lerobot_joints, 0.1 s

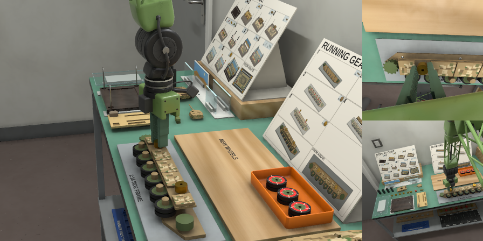R joints -4 60 110 0 10 168, 806 52 56, 0 0 -100, 27 -96 0, 22. Torso joints 858. Base. Camera 559 -1020 580, 25 89 -39, 96 -27 0
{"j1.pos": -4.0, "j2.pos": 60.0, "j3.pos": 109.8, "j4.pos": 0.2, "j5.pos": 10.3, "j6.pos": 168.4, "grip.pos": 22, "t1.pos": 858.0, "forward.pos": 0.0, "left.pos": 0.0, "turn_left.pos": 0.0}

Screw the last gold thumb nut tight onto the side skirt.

{"j1.pos": -4.0, "j2.pos": 60.0, "j3.pos": 109.8, "j4.pos": 0.1, "j5.pos": 10.3, "j6.pos": 162.3, "grip.pos": 33, "t1.pos": 858.0, "forward.pos": 0.0, "left.pos": 0.0, "turn_left.pos": 0.0}
